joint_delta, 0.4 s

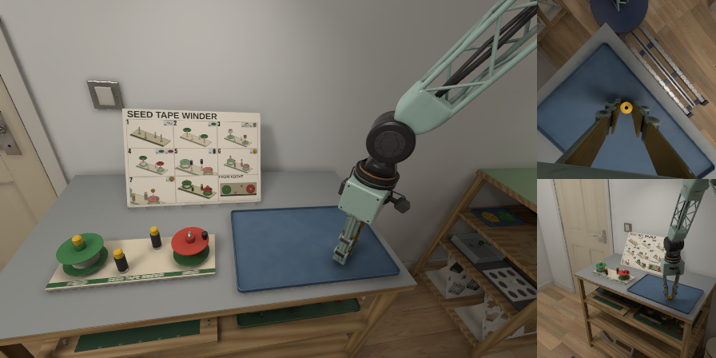R joints 38 39 116 0 25 12, 571 -419 39, 0 0 -100, 76 65 0, 28. Torso joints 143. Base. Camera 908 -19 560, -20 -80 -56, -98 17 10

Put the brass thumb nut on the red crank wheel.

R477501426501571421488 B500500500
